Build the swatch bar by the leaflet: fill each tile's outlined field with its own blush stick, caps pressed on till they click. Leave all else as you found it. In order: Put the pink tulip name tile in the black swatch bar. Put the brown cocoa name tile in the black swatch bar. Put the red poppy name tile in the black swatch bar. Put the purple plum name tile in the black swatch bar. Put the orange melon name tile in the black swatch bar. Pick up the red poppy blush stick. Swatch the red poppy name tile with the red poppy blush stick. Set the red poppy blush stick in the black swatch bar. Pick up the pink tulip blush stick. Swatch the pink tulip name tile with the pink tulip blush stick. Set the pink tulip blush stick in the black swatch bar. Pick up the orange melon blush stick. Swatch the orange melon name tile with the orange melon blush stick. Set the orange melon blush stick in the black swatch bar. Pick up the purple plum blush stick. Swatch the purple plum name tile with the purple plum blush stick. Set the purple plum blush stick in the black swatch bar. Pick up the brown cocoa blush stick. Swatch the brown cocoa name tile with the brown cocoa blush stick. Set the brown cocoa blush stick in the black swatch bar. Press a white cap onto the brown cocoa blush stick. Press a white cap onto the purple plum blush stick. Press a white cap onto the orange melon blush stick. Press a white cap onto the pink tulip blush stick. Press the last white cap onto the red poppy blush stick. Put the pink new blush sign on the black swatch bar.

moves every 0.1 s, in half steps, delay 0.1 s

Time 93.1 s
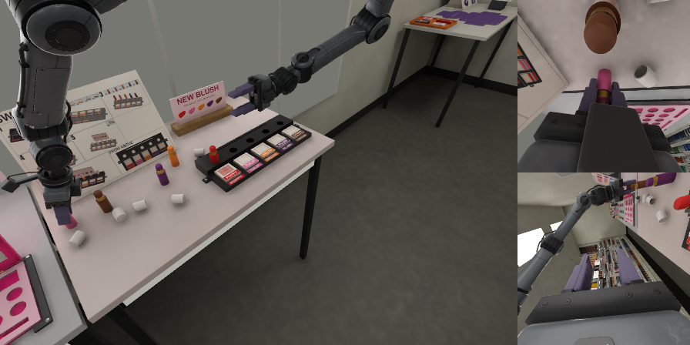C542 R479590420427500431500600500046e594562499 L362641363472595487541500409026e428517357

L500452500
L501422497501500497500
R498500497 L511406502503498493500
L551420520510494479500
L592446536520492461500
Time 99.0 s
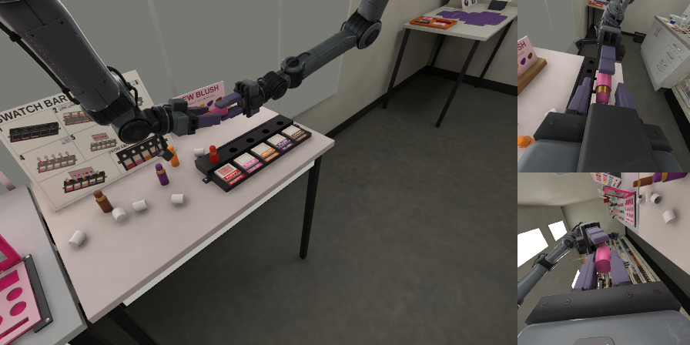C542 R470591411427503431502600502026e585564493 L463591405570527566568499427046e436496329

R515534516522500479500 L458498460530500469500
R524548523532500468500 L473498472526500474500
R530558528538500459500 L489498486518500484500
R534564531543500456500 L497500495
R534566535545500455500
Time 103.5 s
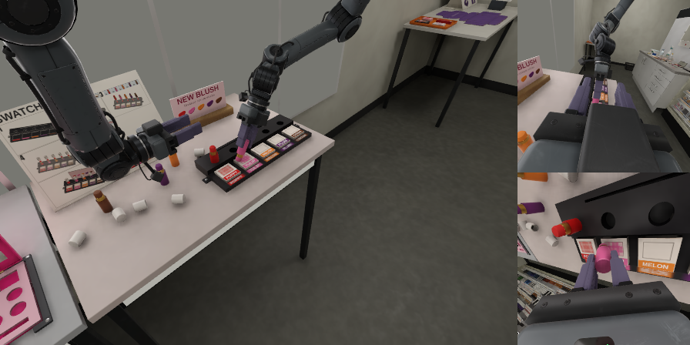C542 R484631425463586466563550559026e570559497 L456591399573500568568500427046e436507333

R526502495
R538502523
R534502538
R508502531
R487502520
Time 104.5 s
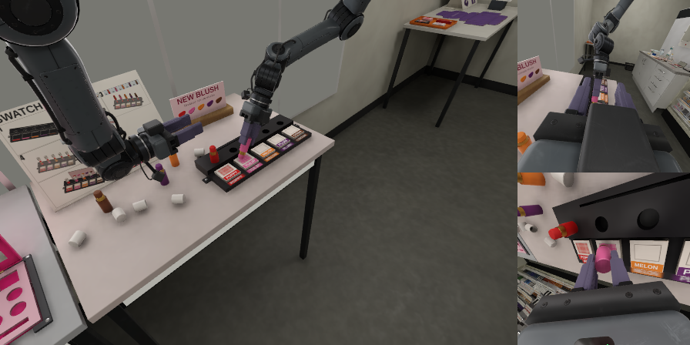C542 R483631427464587466563550559026e570559498 L456590399573500568568500427046e436507333

R511502481
R518502484
R524502497
R538502523
R534502538
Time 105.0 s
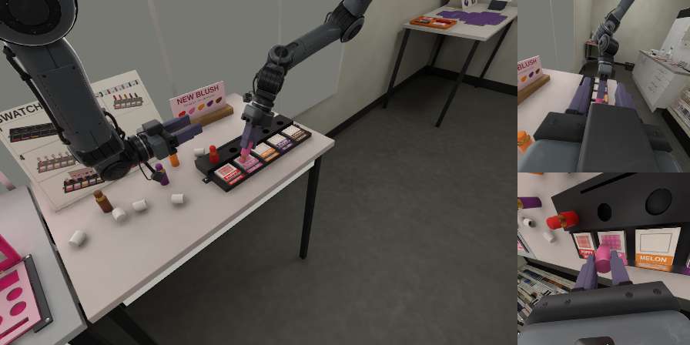C542 R490631427463586466563550559026e574559499 L456590399573500568568500427046e436507333

R509502530
R487502520
R481502519
R474502505
R463502479
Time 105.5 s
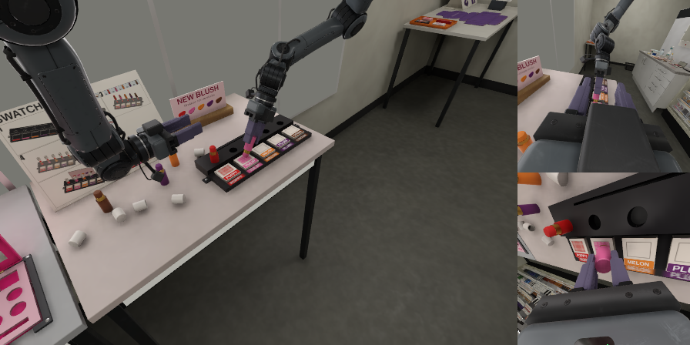C542 R488631431464586465563550559026e574558501 L456591399573500568568500427046e436507333

R466502465
R491502470
R509502485
hold
R502494499
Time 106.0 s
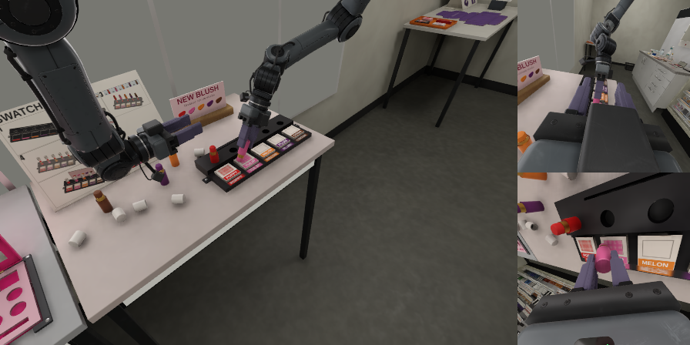C542 R484631425463586466563550559026e570559497 L456591399573500568568500427046e436507333

R502478499
R504456502
R509442511
R509442513
R509456511
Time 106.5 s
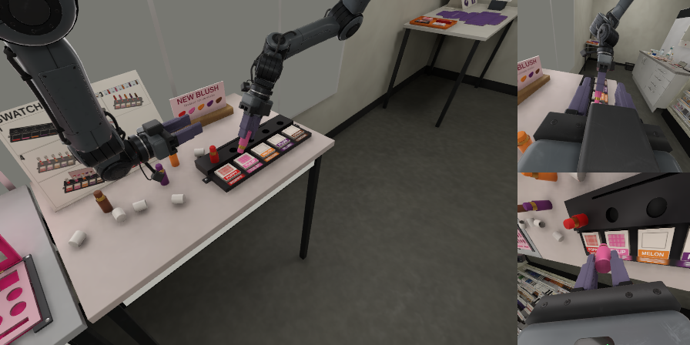C542 R486619427463587466563550559026e571558500 L456591399573500568568500427046e436507333

R506472506
hold
hold
hold
R500500500
R495494496494500506500
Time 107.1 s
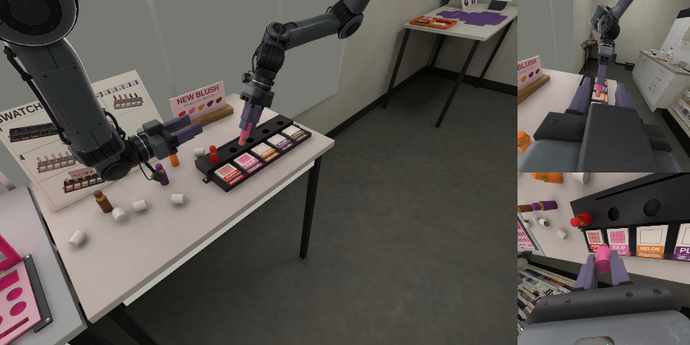C542 R487616427464587466563550559026e572558501 L456591399573500568568500427046e436507333

R487484487485500514500
R478472476474500526500
R466456465461500539500e558510506
R461444461453500549500
R456438461449502554500
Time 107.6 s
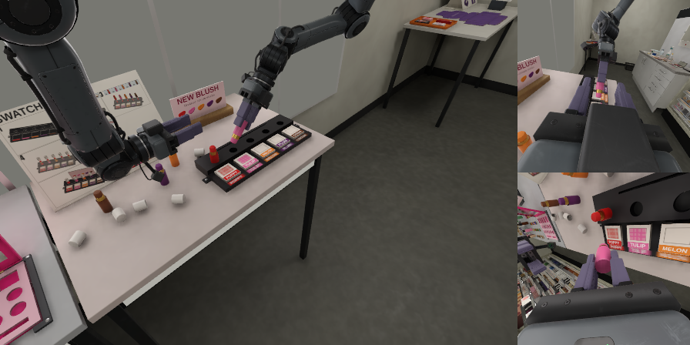C542 R481608421446565447548576544026e582559502 L456591399573500568568500427046e436507333

R457438463449502554500
R461438465451502553500
R470446472457502544500
R478462481468502532500
R488478489481500519500
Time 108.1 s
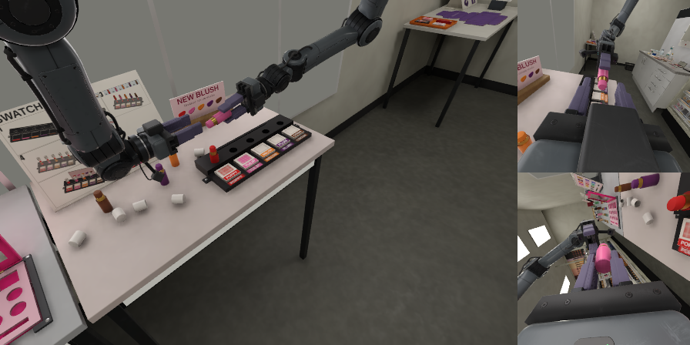C542 R471592412427508432506600505026e586564493 L456591399573500568568500427046e436507333

R495492496493500507500
hold
hold
L516498514
L530498528
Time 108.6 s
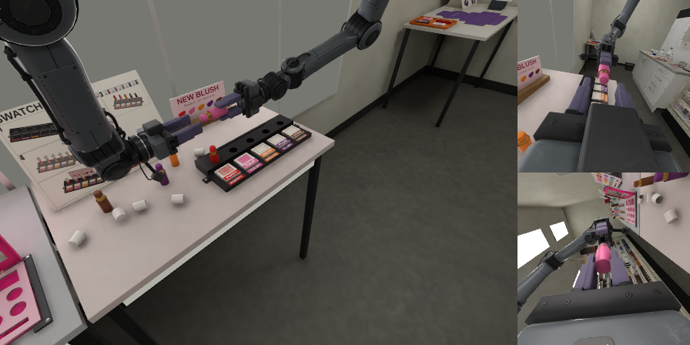C542 R470590411427500432500600500026e585564491 L457591399573500568568500427046e436507333

L541498538
L544498543
L540498541
L531498530
L517500515
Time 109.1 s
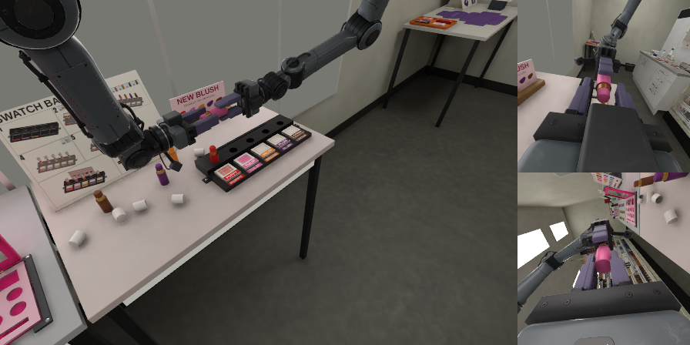C542 R470590411427500432500600500026e585564491 L468590410573500568568500427046e436509334

hold
hold
L499500498499500498460
L500500500499500498460
L500500500500500500460
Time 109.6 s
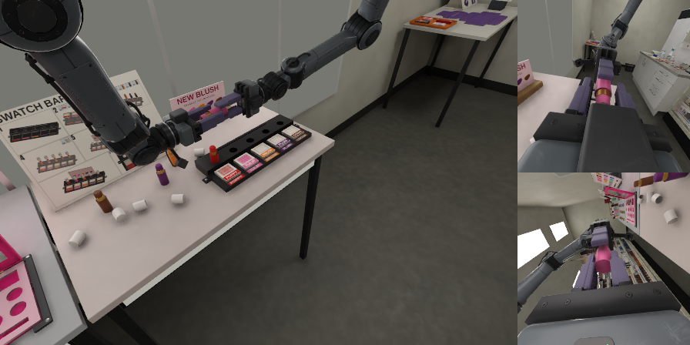C542 R470590411427500432500600500026e585564491 L469590411573500568568499427046e436509334

hold
L500500500500500500466
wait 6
R500498500500500500520
hold
hold
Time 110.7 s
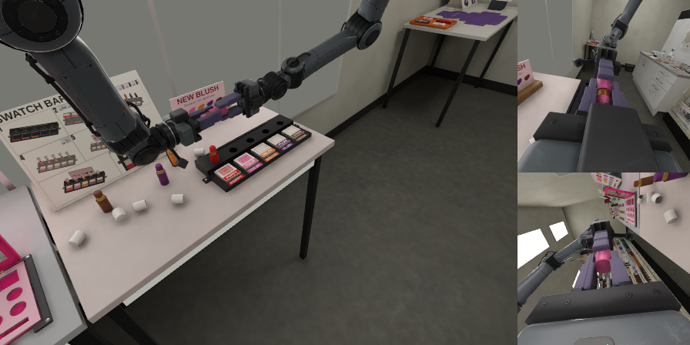C542 R470590411427500432501600500029e585564492 L469590411573500568568499427026e436509334

R500500500
hold
hold
R507500507
R520500520
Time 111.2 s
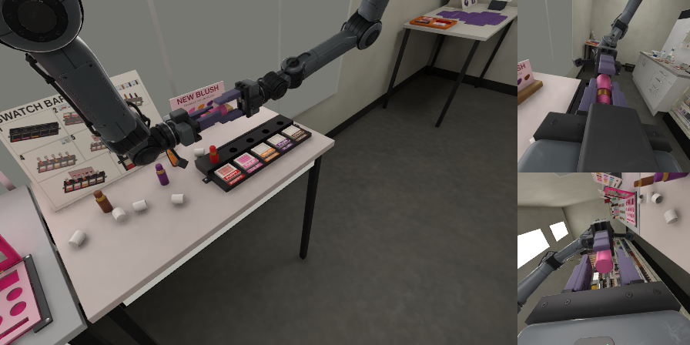C542 R470590412427500432500600500046e586564492 L469590411573500568568499427026e436509334

R538500537 L500504504496500505500
R559500555 L503514512489500512500
R568500566 L507528522479500523500
R569500567 L511540531467500533500
R559500555 L510548534459500540500
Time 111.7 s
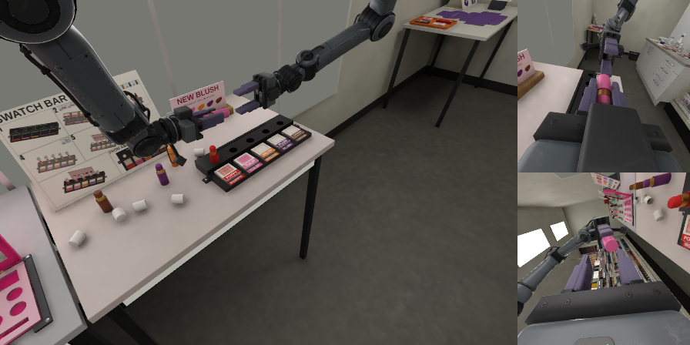C542 R486590426427501432501600500046e602559503 L471596416571523567569499427026e435505334

R542500540 L508552535456502547500
R524500523 L507554536453502549500
R509500511 L504552536453500549500
L504550533453500549500
L503550531453500549500e476540563
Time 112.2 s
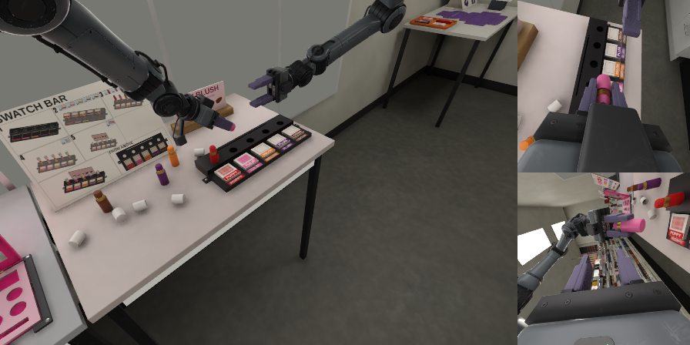C542 R493590432427500432500600500046e608556507 L473611425548576544568499427026e432507339

L502550532452500547500
L500546533452500547500
L501548531456500547500
L500554526461500544500
L501554521471500533500
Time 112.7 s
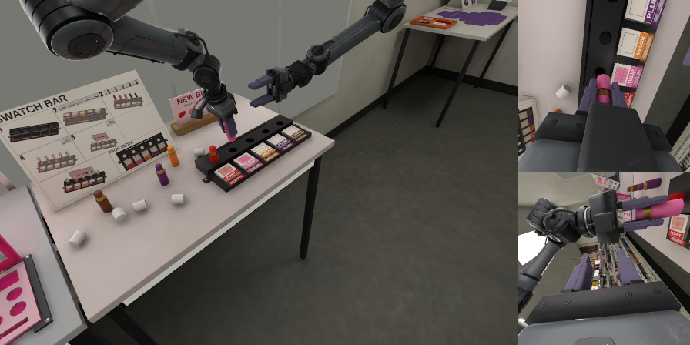C542 R492590432427500432500600500046e608556507 L473624433508599507568499427026e429526371

L500548512485500517500
L498534501
L500516496
L502504499
hold
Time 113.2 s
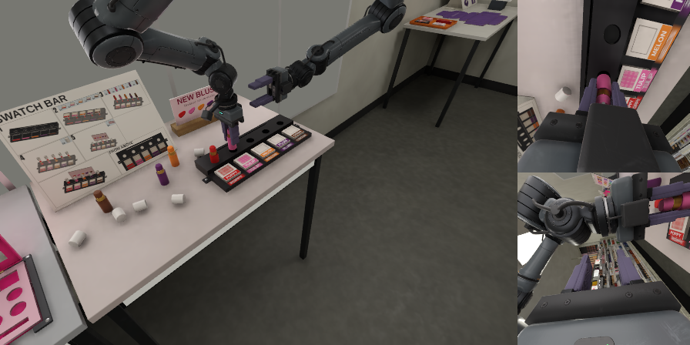C542 R493590432427500432500600500046e608556507 L473632435501600500568500427026e432531380

hold
L501504502
L501510502
L501520502
L501526502
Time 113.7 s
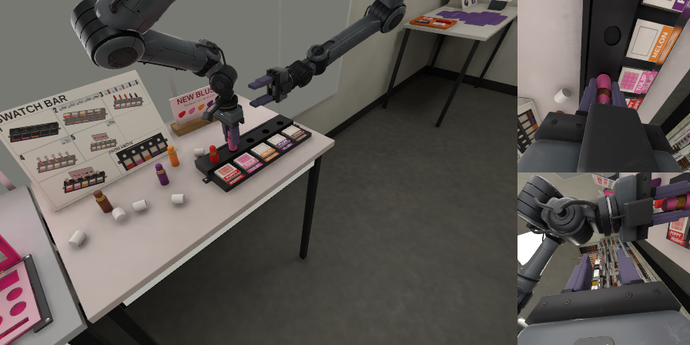C542 R493590432427500432500600500046e608556507 L474634435501600500568500427026e433532380

L500528500
L500526500
L500516500
hold
hold
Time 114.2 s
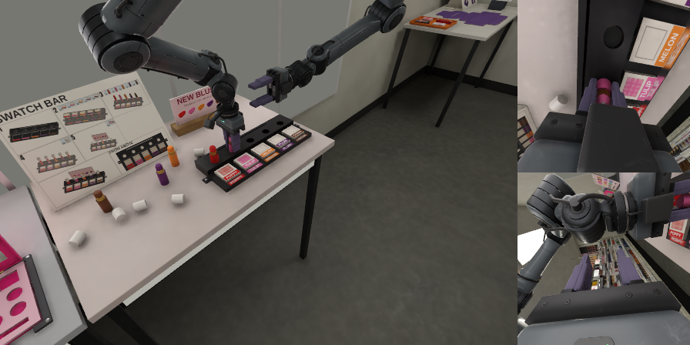C542 R493590432427500432500600500046e608556507 L474639435501600500568500427026e434534380

L500502500500500500519
hold
hold
hold
hold
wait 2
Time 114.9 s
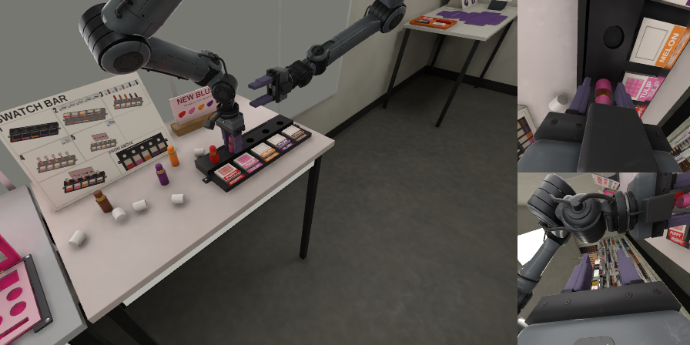C542 R493590432427500432500600500046e608556507 L474640435501600500568500427045e434535380

hold
L500478500
L498454501e485480502
L493430500
L481418496498500501503
L446436490
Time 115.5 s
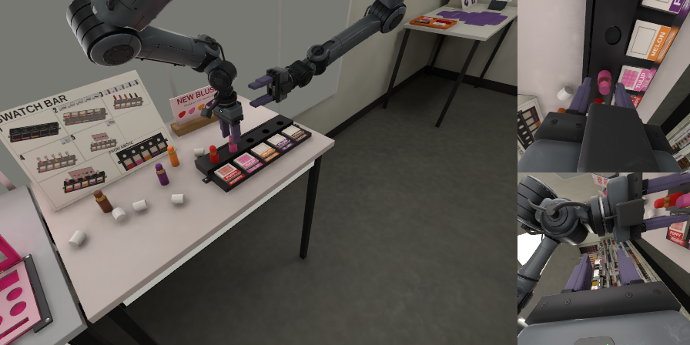C542 R493590432427500432500600500046e608556507 L472625435500600500568500427045e430528379

L409462484499498498500
L390482480
L383492480
L384496482
L384496482
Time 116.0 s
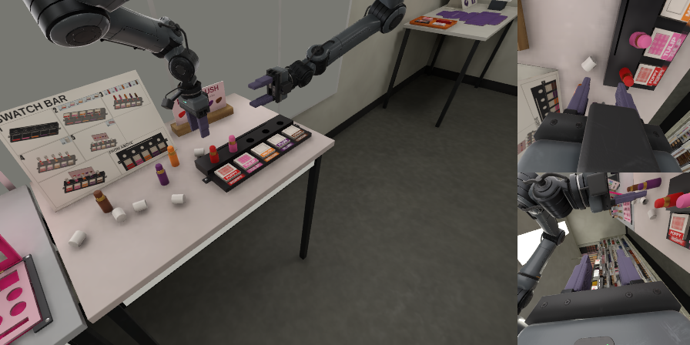C542 R493590432427500432500600500046e608556507 L442620430501600500569499427048e425517367

L391504482501498502500e493474485
L407516484
L441530490
L476536496
L497526499
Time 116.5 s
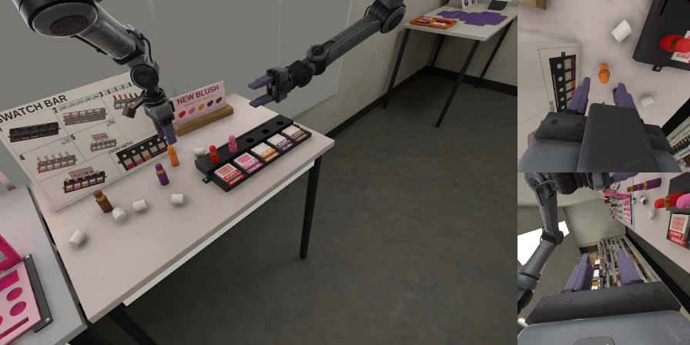C542 R492590432427500432500600500046e608556507 L422625427501600500569499428048e425515366

L500508500
hold
hold
L502520499498500501500
L503540498
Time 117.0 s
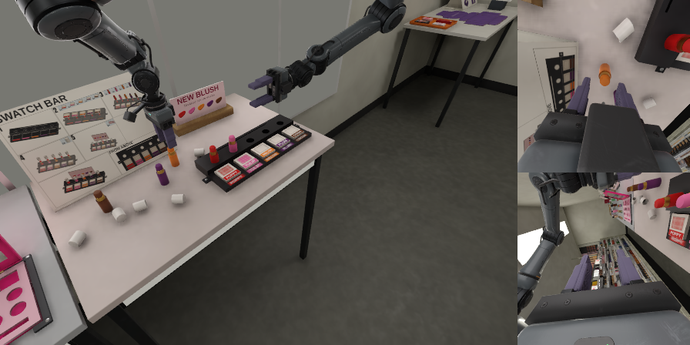C542 R492590432427500432500600500046e608556507 L422628427500600500569500428048e425516367

L505552497500502500500
L502554499
L500548500
L500538500
L499522498
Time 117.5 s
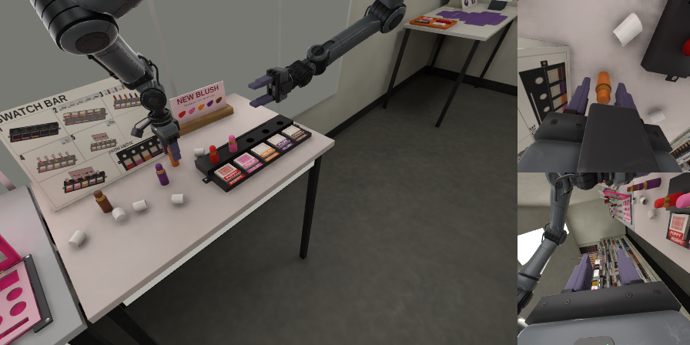C542 R493590432427500432500600500046e608556507 L422641427500600500569500427048e428523371

hold
hold
L500500500500500500460
L500500500500500500460
L500500500500500500460
L500500500500500500460
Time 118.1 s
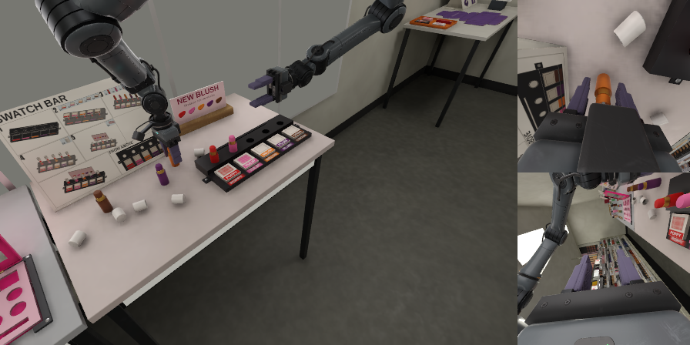C542 R493590432427500432500600500046e608556507 L422642427500600500569500427030e428523371

L500500500500500500470
hold
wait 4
R501502502 L503476501502500499500
R505504504 L512450500506500494500
R506506506 L539436501520500480500
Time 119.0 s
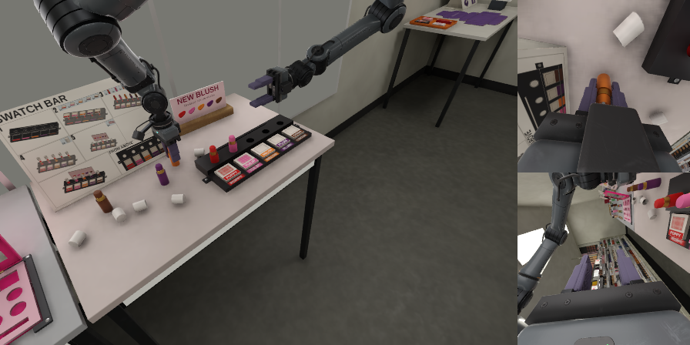C542 R493590433427500432500600500046e608556507 L423638427501600501569500427026e427520368

R508508509 L572432501536500463500
R511510510 L594438499545500452500
R512510511 L604444503549500447500
R513510513 L606446503553500445500e518474439
R514512515 L604444503554502444500
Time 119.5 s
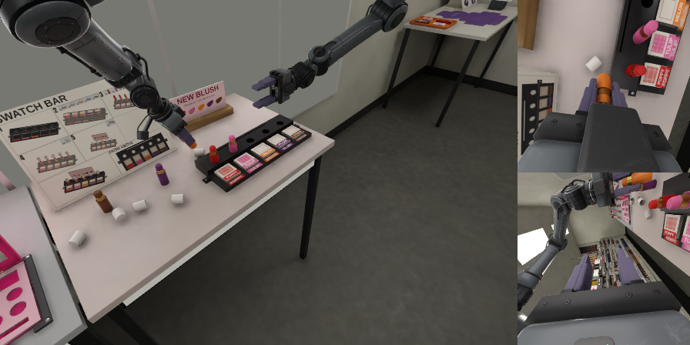C542 R496593435427500432500600500046e610555508 L445621427538585536569499427026e430511346

R515514516 L602440499554500444500
R515514516 L600440497553500445500
R513512513 L599440496553500445500
R512508511501500502500 L598440497552500448500
R509508511 L597450511543500456500
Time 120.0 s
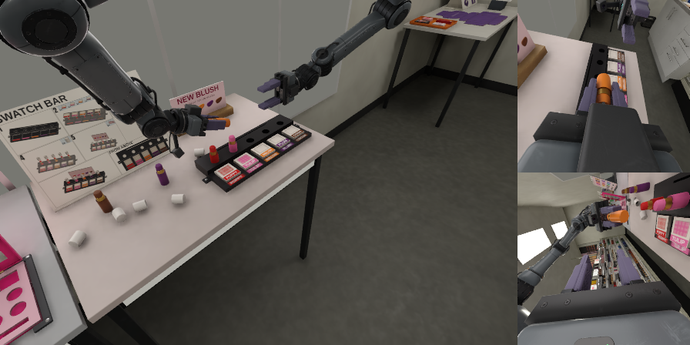C542 R500596439427500432500600500046e613553509 L473605426570530565568499427026e435515339

R508508509 L594462528532500465500
R505504508 L573478536520500480500
R503504505 L548492531507500493500
R501502502 L522498517
hold
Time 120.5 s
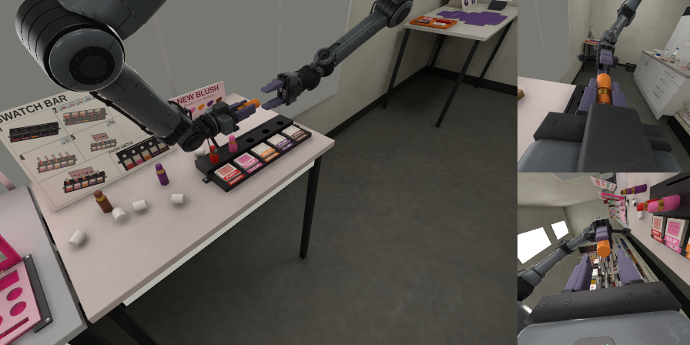C542 R501598441427500432500600500046e614553510 L493597433573500568568500427026e439526342

L500500500
hold
R496500498
R483498485
R470498472498502501500
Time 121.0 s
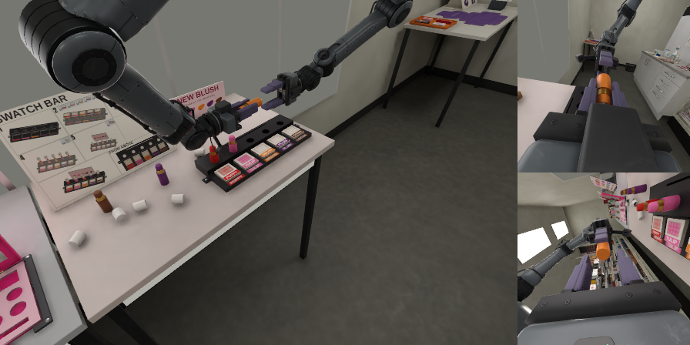C542 R500598440427500432500600500046e612554509 L493598433573500568568500427026e439526342

R466498465
R468498466
R481498481500500500500
hold
R501500502
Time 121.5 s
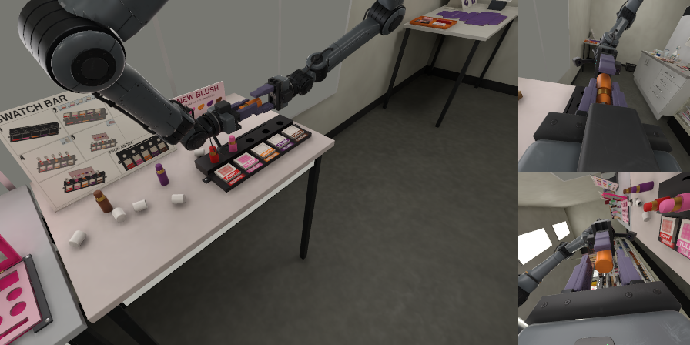C542 R493597434426499432499600499046e607557505 L493597433573501568568500427026e439526342

R500500500500500500460
R500500500500500500460
R500500500500500500460
hold
hold
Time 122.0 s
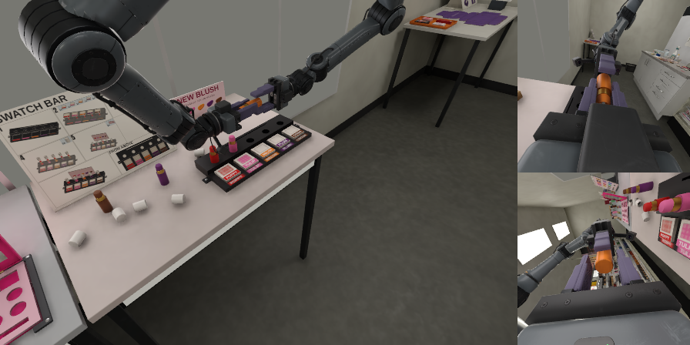C542 R493597434426499432499600499034e607557505 L493598433573500568568500427026e439526342

R500500500500500500466
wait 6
L500502500500500500520
hold
hold
hold
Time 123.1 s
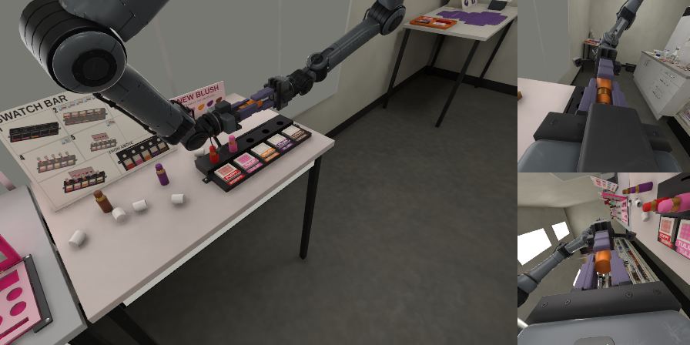C542 R494598434426499432500600499026e607557505 L493598433574500568568500426026e440526342

hold
hold
L493498493
L481500481
R500506500504500495500 L465502468
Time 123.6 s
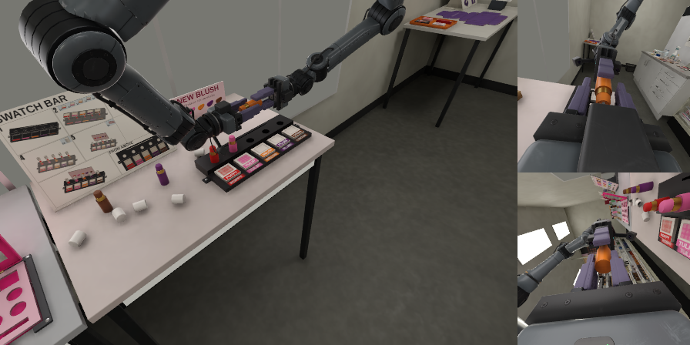C542 R494597434426499432499600499026e607557505 L492597432574500568568500426046e439525341

R502514503511500488500 L452500455
R504526507521500477500 L451500453
R508538509531500466500 L463502464502500499500
R514546510540500458500 L477502479
R516550514545498455500
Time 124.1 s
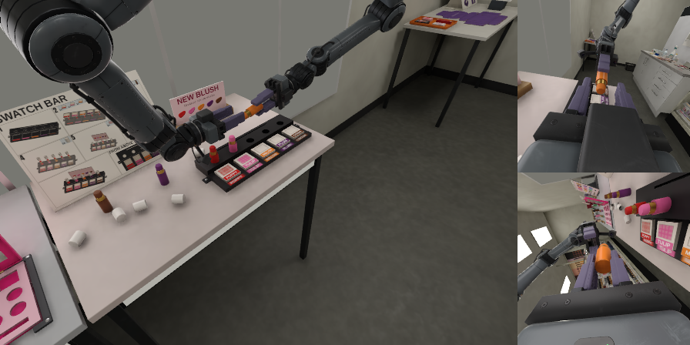C542 R495604435429527435521596518026e607554510 L481598422573500568568499427046e438520338

R515550516544498453500
R516550518545500452500
R518552517545500455500
R518554517541500457500
R512552516532500468500
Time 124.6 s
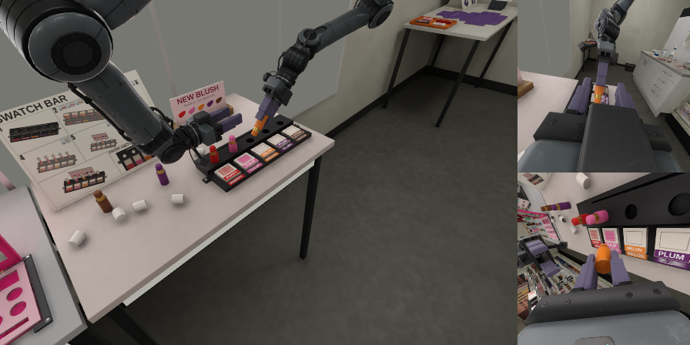C542 R500619440453577457557563553026e593554512 L480598421573500568568500427046e438520338

R505546508515500483500
R503534501505500492500
R502514499
R500502500
hold
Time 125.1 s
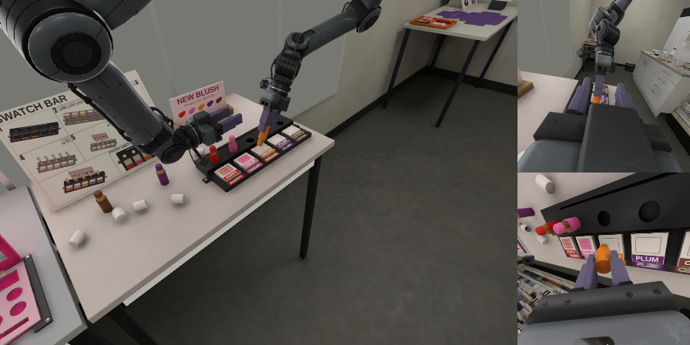C542 R501627441464587466564550559026e588555510 L480598421573500568568500427046e438520338

hold
R493506493
R486512485
R489516486
R496514490
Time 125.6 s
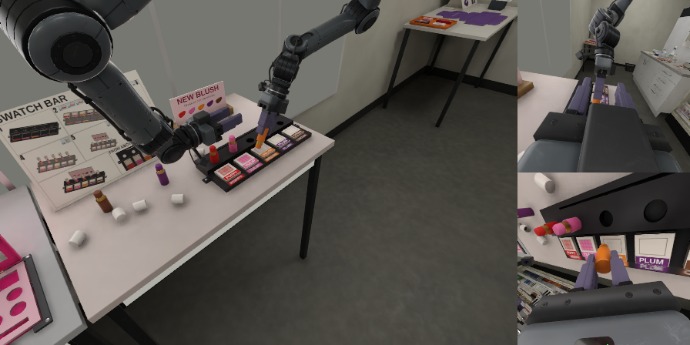C542 R499630439464587466564550559026e586557508 L480598421573500568568500427046e438520338

R506510491
R515502490
R530502509
R538502533
R521500536
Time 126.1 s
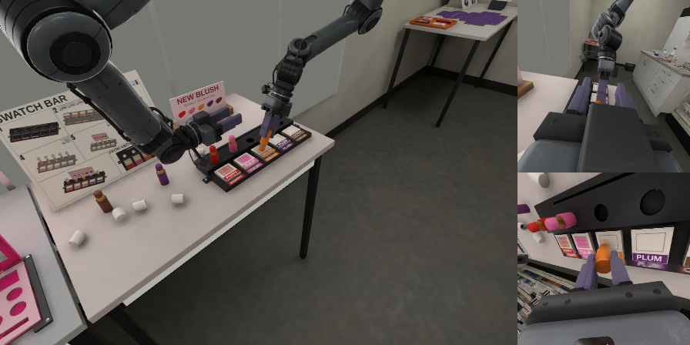C542 R505631441463586466564550559026e592556510 L480598421573500568568500427046e438520338

R496500524
R484500515
R480500510
R470502491
R462500470
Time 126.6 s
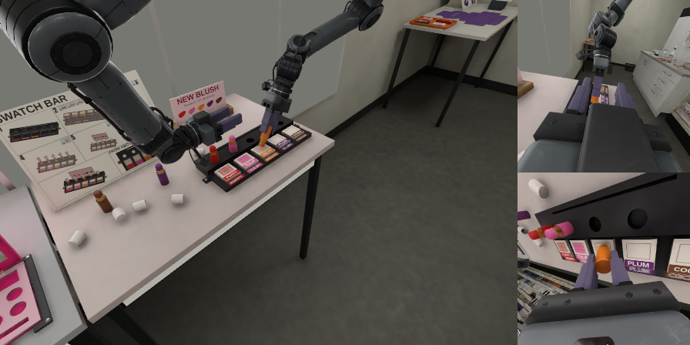C542 R501631444464587466564550559026e589555510 L480598422573500568568500427046e438520338

R478500466
R504502476
R516502485
R521500489
R531502508
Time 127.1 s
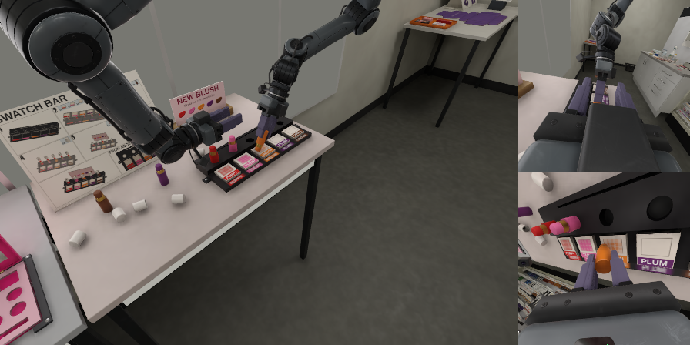C542 R500631438463587466564550559026e587557508 L480598421573500568568500427046e438520338

R538502533
R523500535 L501500502
R496500524
R482500516
R479500511
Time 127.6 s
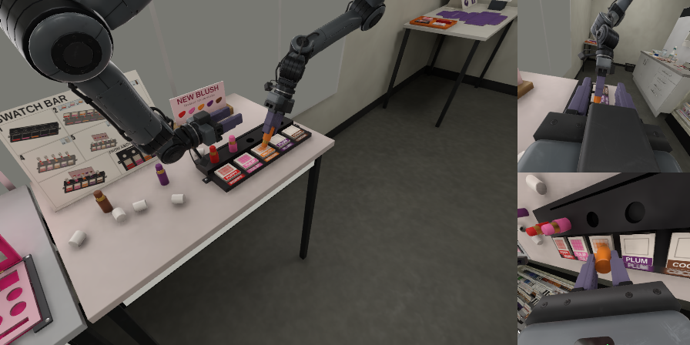C542 R504631444463587466564550559026e591555512 L480598421573500568568500427046e438520338

R472500489
R462500467
R477502465
R504502476
R519500485
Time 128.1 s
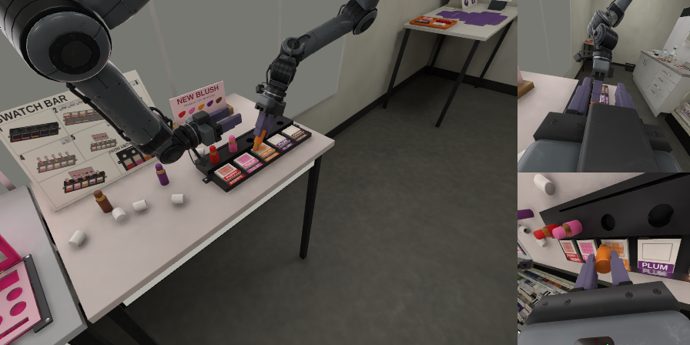C542 R498631439463587466564550559026e586557508 L480598421573500568568500427046e438520338

R521500489
R530502509
R538502533
R523500535
R496500524
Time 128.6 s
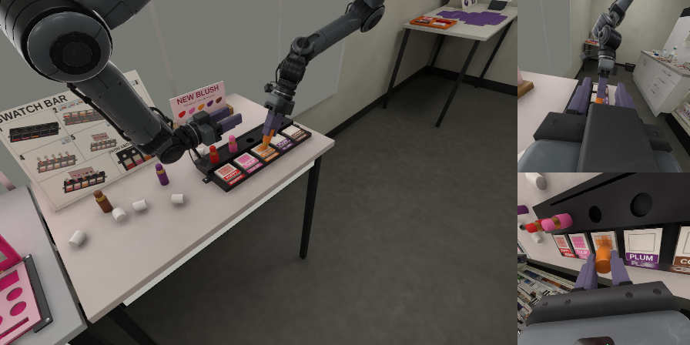C542 R506631443463586466564550558026e592555511 L480598421573500568568500427046e438520338

R482500516
R479500511
R470502491
R462500467
R478500466
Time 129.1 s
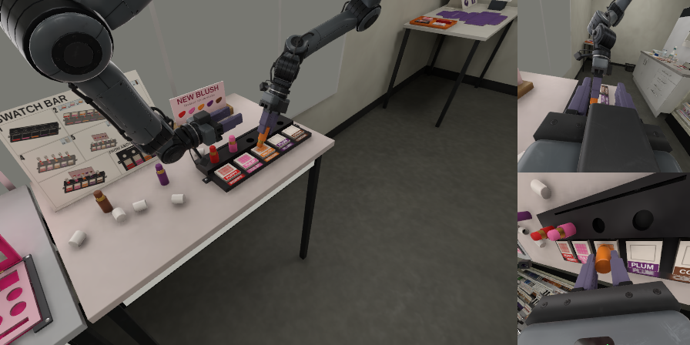C542 R498631442464587466564550559026e586556509 L480598421573500568568500427046e438520338

R504502476
R516502485
R521500489
R533500510
R538502533
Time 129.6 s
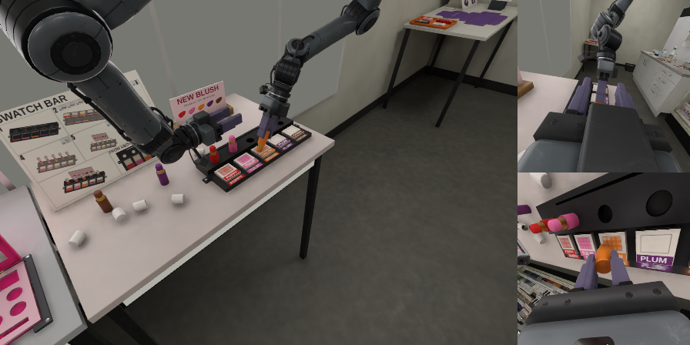C542 R502631439463587466564550559026e589556509 L480598421573500568568500427046e438520338

R520500535
R496500524
R484500515
R480500510
R469502489
